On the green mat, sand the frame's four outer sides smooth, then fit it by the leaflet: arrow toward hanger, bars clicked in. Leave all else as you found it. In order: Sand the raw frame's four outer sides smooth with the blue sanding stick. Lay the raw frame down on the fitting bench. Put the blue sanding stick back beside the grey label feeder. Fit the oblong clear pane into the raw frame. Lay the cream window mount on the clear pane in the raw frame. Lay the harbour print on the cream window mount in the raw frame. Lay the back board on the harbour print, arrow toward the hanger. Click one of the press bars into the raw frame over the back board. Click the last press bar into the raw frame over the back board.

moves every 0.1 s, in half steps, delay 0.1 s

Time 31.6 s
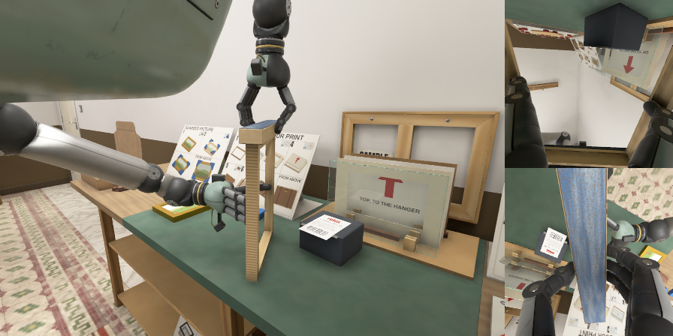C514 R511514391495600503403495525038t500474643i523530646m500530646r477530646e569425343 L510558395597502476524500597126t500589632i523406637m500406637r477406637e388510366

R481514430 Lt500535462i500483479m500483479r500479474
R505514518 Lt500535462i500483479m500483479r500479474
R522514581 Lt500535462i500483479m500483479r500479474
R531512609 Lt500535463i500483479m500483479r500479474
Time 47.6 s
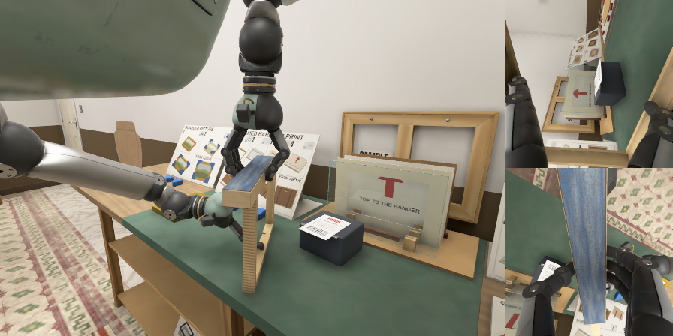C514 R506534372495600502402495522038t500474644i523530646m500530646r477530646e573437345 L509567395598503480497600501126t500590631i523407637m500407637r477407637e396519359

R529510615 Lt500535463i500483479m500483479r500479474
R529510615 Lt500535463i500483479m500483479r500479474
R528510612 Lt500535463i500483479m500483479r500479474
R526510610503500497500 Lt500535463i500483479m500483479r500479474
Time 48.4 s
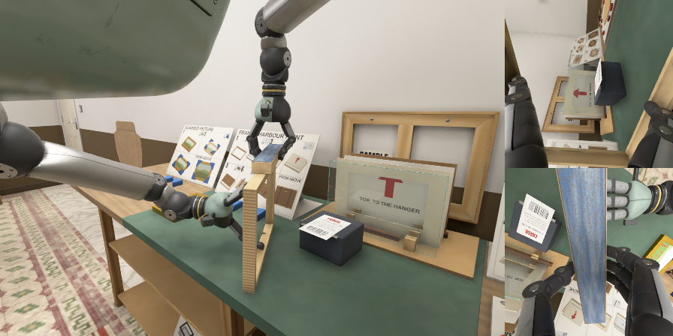C514 R517533419496600502402495522038t500474644i523530646m500530646r477530646e553441355 L509567395598503480497600501126t500589631i523407637m500407637r477407637e396519359

R479512400500502500500 Lt500535463i500483479m500483479r500479474
R475512380 Lt500535462i500483479m500483479r500479474
R473512378 Lt500535463i500483479m500483479r500479474
R473514379 Lt500535463i500483479m500483479r500479474
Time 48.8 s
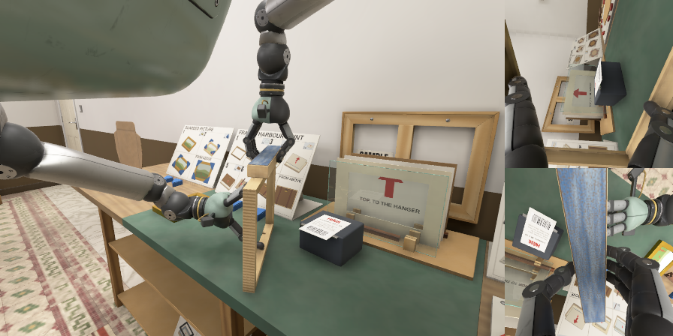C514 R514533406496600504403495523038t500474644i523530646m500530646r477530646e564440351 L509567395598503480497600501126t500589631i523407637m500407637r477406637e395519359

R472516381 Lt500535463i500483479m500483479r500479474
R473516379 Lt500535463i500483479m500483479r500479474
R473516378 Lt500535463i500483479m500483479r500479474
R473514378 Lt500535463i500483479m500483479r500479474
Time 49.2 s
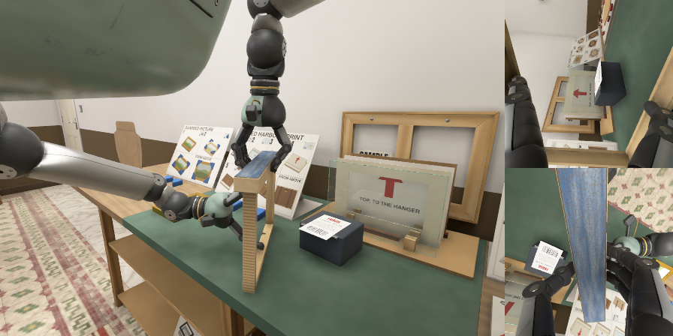C514 R508534383496600504403495523038t500474644i523530646m500530646r477530646e572442346 L509567395598503480497600501126t500589631i523406637m500407637r477406637e396519359

R483488422 Lt500535463i500483479m500483479r500479474
R497456482496498501500 Lt500535462i500483479m500483479r500479474
R490430533499500504500 Lt500535463i500483479m500483479r500479474
R471422548500500508500 Lt500535463i500483479m500483479r500479474
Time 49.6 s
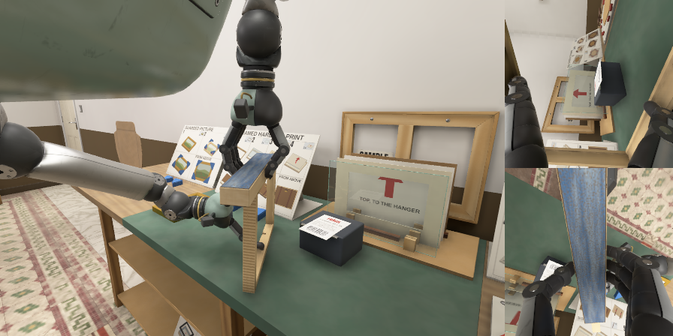C514 R505530368496600503403495522038t500474644i523530646m500530646r477530646e575441344 L509567395598503480497600501126t500589631i523407637m500407637r477406637e396519359

R451428540503500511500 Lt500535463i500483479m500483479r500479474
R437436523502500513500 Lt500535463i500483479m500483479r500479474
R431450515502500513500 Lt500535463i500483479m500483479r500479474
R432466513504500514500 Lt500535463i500483479m500483479r500479474
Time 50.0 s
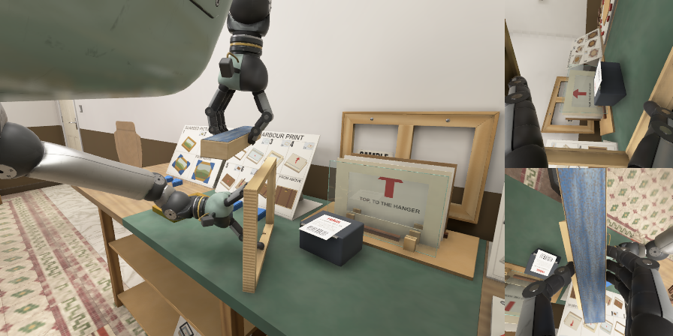C514 R496515377488599504403487522038t500474644i523530646m500530646r477530646e570434345 L509567395598503480497600501126t500589631i523407637m500407637r477406637e395519359

R452482509503500511500 Lt500535463i500483479m500483479r500479474
R480492503 Lt500535463i500483479m500483479r500479474
Lt500535463i500483479m500483479r500479474
Lt500535463i500483479m500483479r500479474
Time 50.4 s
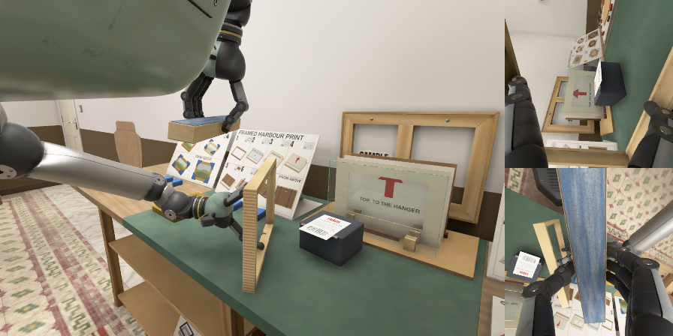C514 R485510379481598506404480522038t500474644i523530646m500530646r477530646e566434348 L509567395598503480497600501126t500589631i523407637m500407637r477406637e396519359

Lt500535463i500483479m500483479r500479474
R505492512e495480496 L499484498493500502500t500535463i500483479m500483479r500479474
R511482534e490454491 L499460496482498505500t500535463i500483479m500483479r500479474
R516472559e482444491 L501434496457498510500t500535463i500483479m500483479r500479474
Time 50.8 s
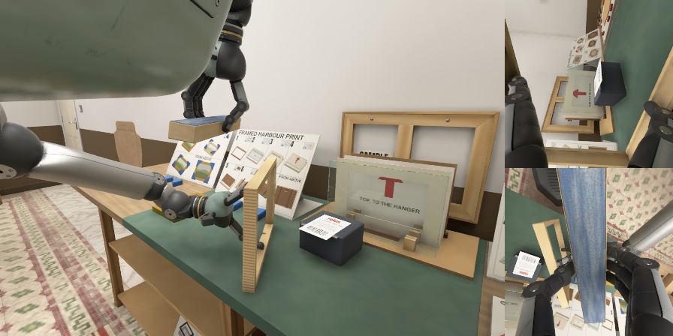C514 R486510380481598506405480522038t500474644i523530646m500530646r477530646e566432348 L509567395598504480496600499126t500590631i523407637m500407637r477407637e395519359

R518464574502500501500e478458496 L502416494430496517500t500535463i500483479m500483479r500479474
R521460583 L503418497410496522500t500535463i500483479m500483479r500479474
R524460582502500499500 L503436497398496522500t500535463i500483479m500483479r500479474
R521466571 L503466497395496524500t500535463i500483479m500483479r500479474e512508493
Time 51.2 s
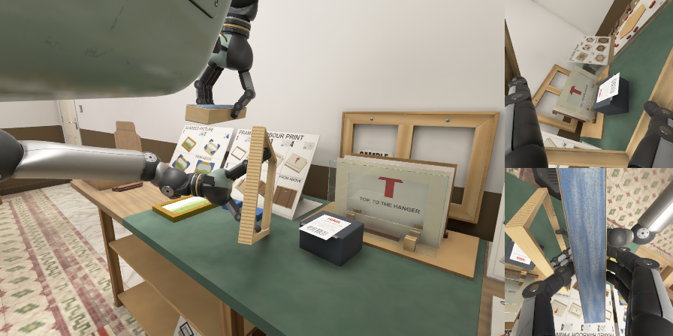C514 R489503396480598506405479522038t500474644i523530646m500530646r477530646e562423347 L510551395598506480485587453126t500590631i523407637m500407637r477407637e389521355

R516476551502500501500 L501498496399496525500t500535463i500483479m500483479r500479474
R525494530501500498500 L499522498413496520500t500535463i500483479m500483479r500479474
R542512519500500492500 L499540498428496517500t500535463i500483479m500483479r500479474
R562526516499500489500e492490500 L499544496450498513500t500535463i500483479m500483479r500479474
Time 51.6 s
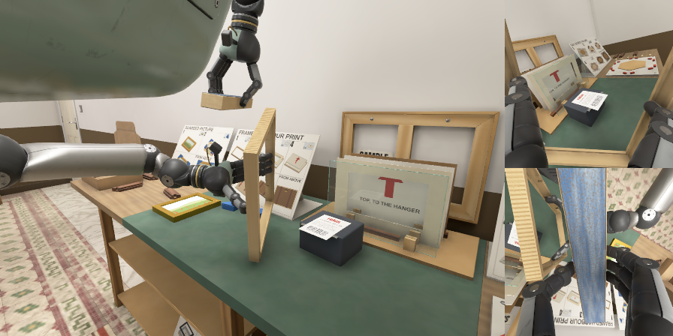C514 R494498409481598506404480522038t500474644i523530646m500530646r477530646e556421348 L510549395597508478477526406126t500590631i523407637m500407637r477407637e393523353

R580534519498500487500e492488498 L501536496473500507500t500535463i500483479m500483479r500479474
R580538511498500485500e498500501 L501522498489500503500t500535463i500483479m500483479r500479474
R570544497498500485500e505512504 Lt500535463i500483479m500483479r500479474
R550544494499502489500 Lt500535463i500483479m500483479r500479474
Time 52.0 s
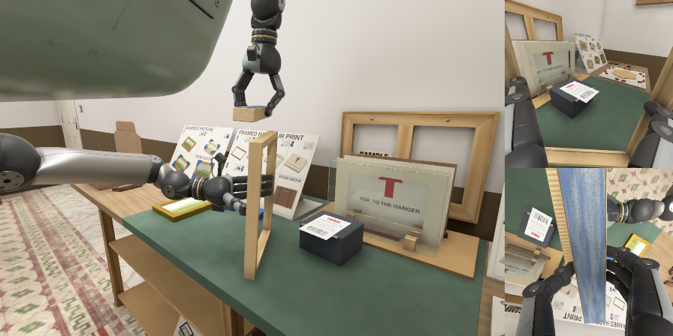C514 R509505413490599504403490522038t500474644i523530646m500530646r477530646e556419348 L510556395597507477477500403126t500590631i523407637m500407637r477407637e397524354

R523540494 L499508496t500535463i500483479m500483479r500479474
R506526495501500498500 Lt500535463i500483479m500483479r500479474
Lt500535463i500483479m500483479r500479474
Lt500535463i500483479m500483479r500479474
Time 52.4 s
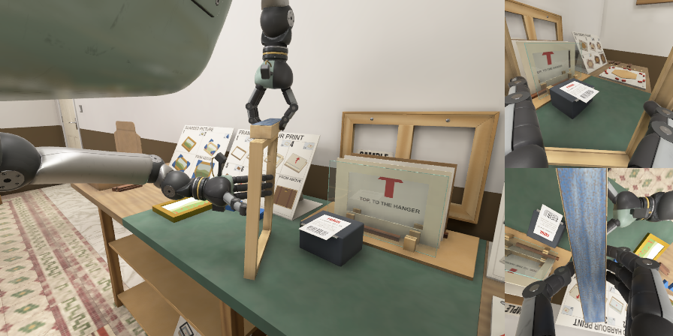C514 R516513412495600504403495522038t500474644i523530646m500530646r477530646e558422348 L510556395597508477477500403126t500589631i523407637m500407637r477407637e397523354

Lt500535463i500483479m500483479r500479474
R501504496 Lt500535463i500483479m500483479r500479474
R494510465 Lt500535463i500483479m500483479r500479474
R481516422 Lt500535463i500483479m500483479r500479474
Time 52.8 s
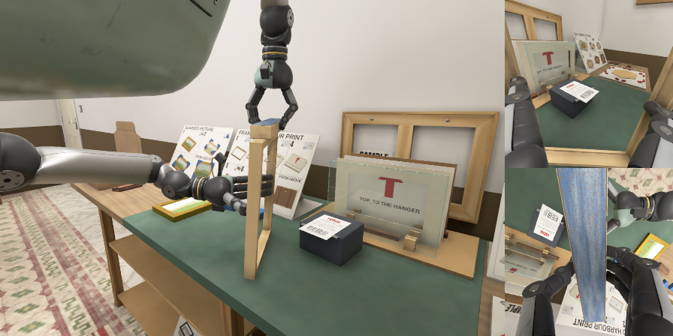C514 R516513411496600504403495523038t500474644i523530646m500530646r477530646e558423348 L510556395597508477477500403126t500589631i523407637m500407637r477407637e397523354

R474516388 Lt500535463i500483479m500483479r500479474
R475516378 Lt500535463i500483479m500483479r500479474
R475514378 Lt500535463i500483479m500483479r500479474
R476516383 Lt500535463i500483479m500483479r500479474
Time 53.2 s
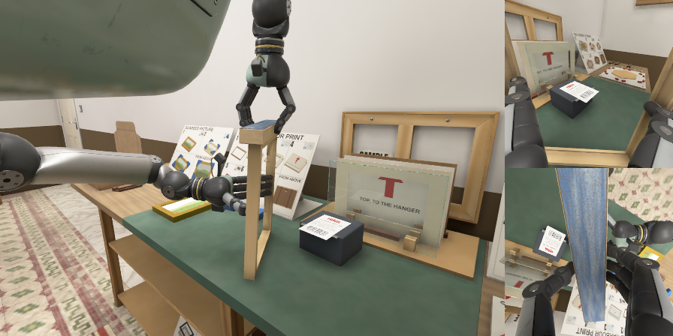C514 R511514391495600506403494523038t500474644i523530646m500530646r477530646e568422342 L509556395597507477477500403126t500590631i523407637m500407637r477407637e397523354

R489516447 Lt500535463i500483479m500483479r500479474
R509516532494498498500 Lt500535463i500483479m500483479r500479474
R522514590 Lt500535463i500483479m500483479r500479474
R528512612 Lt500535462i500483479m500483479r500479474
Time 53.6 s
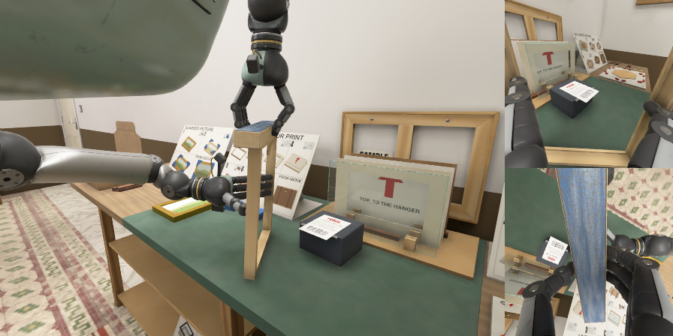C514 R510514386495600504403494522038t500474644i523530646m500530646r477530646e571423341 L509556395597507477477500403126t500589631i523406637m500406637r477406637e398523355

R529512615 Lt500535463i500483479m500483479r500479474
R528512610 L500508494499500502500t500535463i500483479m500483479r500479474
R514510546 Lt500535463i500483479m500483479r500479474
R492510456 Lt500535463i500483479m500483479r500479474
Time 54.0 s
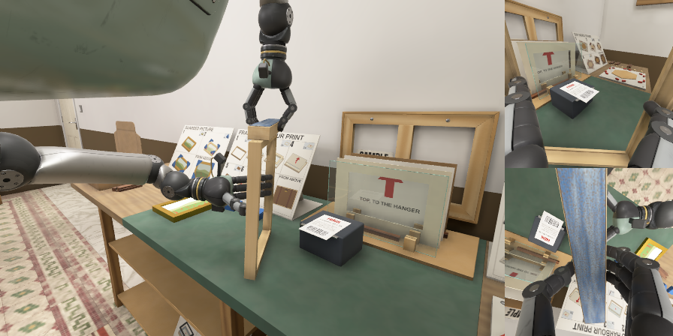C514 R515514409495600503403494522038t500474644i523530646m500530646r477530646e561425348 L509556395597507477477500403126t500589631i523407637m500407637r477406637e398523354

R481512401 L502508494t500535463i500483479m500483479r500479474
R477514381 Lt500535463i500483479m500483479r500479474
R475514378498500499500 Lt500535463i500483479m500483479r500479474
R474514382 Lt500535463i500483479m500483479r500479474
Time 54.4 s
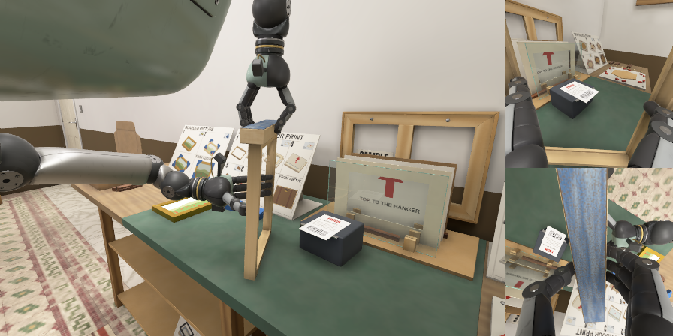C514 R511514391495600505403494523038t500474644i523530646m500530646r477530646e569425343 L510556395597507477477500403126t500589631i523407637m500407637r477407637e397524354

R487516444 Lt500535463i500483479m500483479r500479474
R509516534 Lt500535463i500483479m500483479r500479474
R522514590 Lt500535463i500483479m500483479r500479474
R529514615 Lt500535462i500483479m500483479r500479474
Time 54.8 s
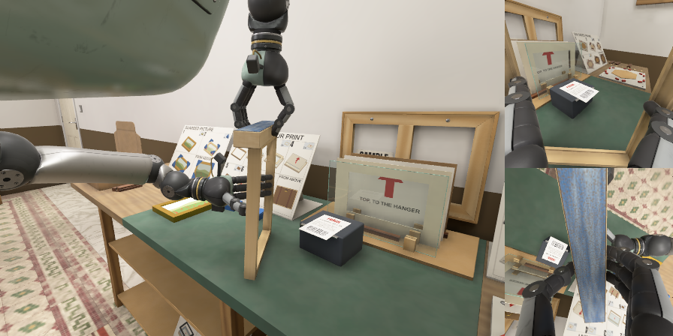C514 R510514386495600504403494522038t500474644i523530646m500530646r477530646e572426342 L509556395597507477477500403126t500589631i523406637m500406637r477406637e398523354

R529512615 Lt500535462i500483479m500483479r500479474
R528512610 Lt500535463i500483479m500483479r500479474
R514512546 Lt500535463i500483479m500483479r500479474
R492512456 Lt500535463i500483479m500483479r500479474
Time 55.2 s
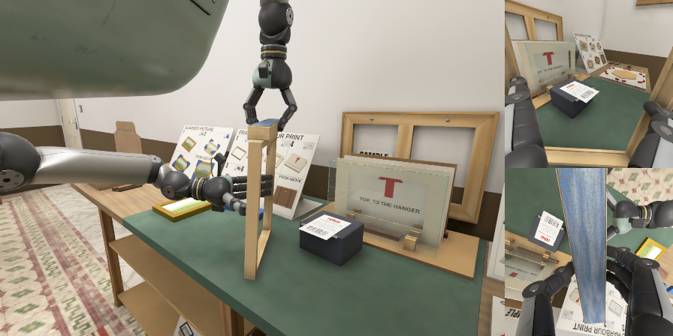C514 R515514409495600503403494522038t500474644i523530646m500530646r477530646e562428348 L509556395597507478477500403126t500589631i523407637m500407637r477406637e398523354

R479512400 Lt500535463i500483479m500483479r500479474
R475514378 Lt500535463i500483479m500483479r500479474
R475516380 Lt500535463i500483479m500483479r500479474
R475516384 Lt500535463i500483479m500483479r500479474
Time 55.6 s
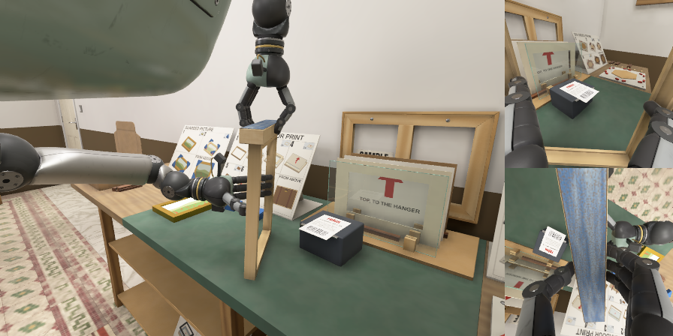C514 R511514391495600505403494523038t500474644i523530646m500530646r477530646e570428344 L510556395597507477477500403126t500589631i523407637m500407637r477407637e397524354

R489516447 Lt500535463i500483479m500483479r500479474
R509516532 Lt500535463i500483479m500483479r500479474
R522516590 Lt500535463i500483479m500483479r500479474
R528514612 Lt500535462i500483479m500483479r500479474
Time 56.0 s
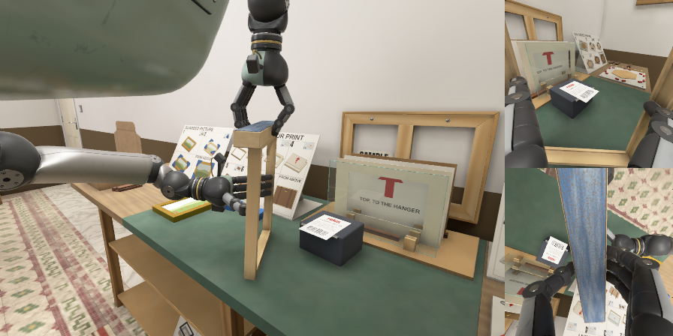C514 R510514387495600504403494522038t500474644i523530646m500530646r477530646e573429342 L509556395597507477477500403126t500589631i523406637m500406637r477406637e398523354

R529512615 Lt500535462i500483479m500483479r500479474
R529512608 Lt500535463i500483479m500483479r500479474
R514512546 Lt500535463i500483479m500483479r500479474
R491512458 Lt500535463i500483479m500483479r500479474
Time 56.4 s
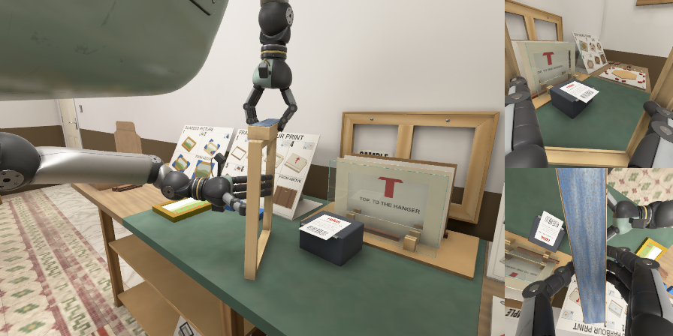C514 R515514409495600503403494522038t500474644i523530646m500530646r477530646e563430349 L509556395597507477477500403126t500589631i523407637m500407637r477406637e398523354

R479512402 Lt500535463i500483479m500483479r500479474
R475514378 Lt500535463i500483479m500483479r500479474
R475514378 Lt500535463i500483479m500483479r500479474
R474514382 Lt500535463i500483479m500483479r500479474
